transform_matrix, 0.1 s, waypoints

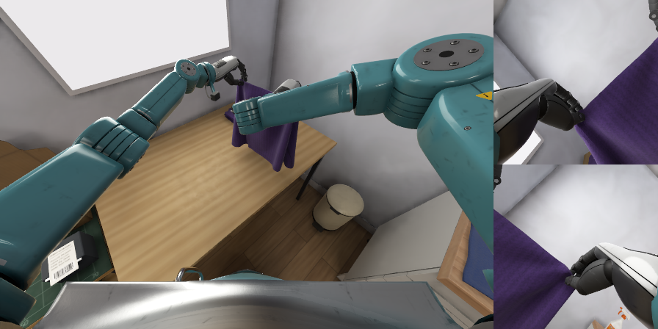R 580 -144 396, 48 -47 -74, 53 -52 67, 0, tips 20 42 123, 22 59 126, 5 55 125. L 740 18 396, 48 -47 -74, -53 52 -67, 0, tips 17 -42 123, 21 -57 126, 6 -57 126. Base. Head 0 52. Camera 115 0 688, 62 0 -79, 0 -100 0
right matrix: 0.702 0.526 0.480 0.580 0.712 -0.521 -0.471 -0.144 0.002 0.673 -0.740 0.396; gripper: 0.000; thumb: 0.020 0.042 0.123; index: 0.022 0.059 0.126; middle: 0.005 0.055 0.125
left matrix: -0.702 -0.530 0.476 0.740 -0.712 0.522 -0.470 0.018 0.000 -0.669 -0.743 0.396; gripper: 0.000; thumb: 0.017 -0.042 0.123; index: 0.021 -0.057 0.126; middle: 0.006 -0.057 0.126
base: 0.000 0.000 0.000
head: 0.000 0.908

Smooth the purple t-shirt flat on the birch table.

right matrix: 0.698 0.528 0.484 0.578 0.716 -0.518 -0.468 -0.141 0.004 0.673 -0.739 0.358; thumb: 0.021 0.076 0.103; index: 0.019 0.030 0.112; middle: 0.005 0.042 0.119
left matrix: -0.698 -0.533 0.479 0.738 -0.716 0.520 -0.466 0.019 -0.001 -0.668 -0.744 0.358; thumb: 0.021 -0.076 0.103; index: 0.019 -0.030 0.112; middle: 0.005 -0.042 0.118
base: 0.000 0.000 -0.001
head: 0.004 0.910
